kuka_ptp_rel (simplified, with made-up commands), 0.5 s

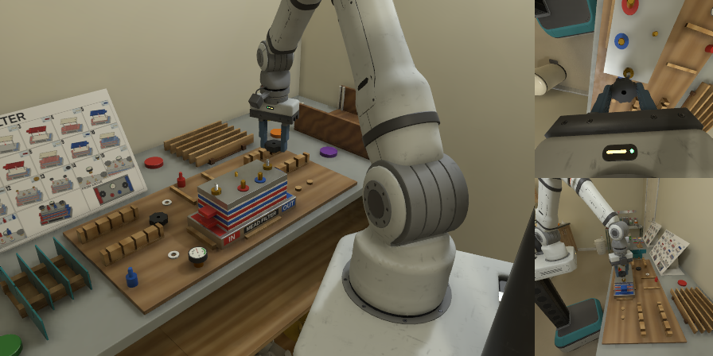R joints 49 36 103 -1 42 -135, 415 -406 187, 0 -1 -100, 100 -6 0, 44. Torso joints 589. Base. Camera 55 580 703, 31 -81 -50, -93 -36 1

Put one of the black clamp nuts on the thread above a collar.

PTP_REL {A1 -1.46, A2 0.49, A3 0.03, A4 0.12, A5 -0.50, A6 -9.87}
GRIP(33.9)
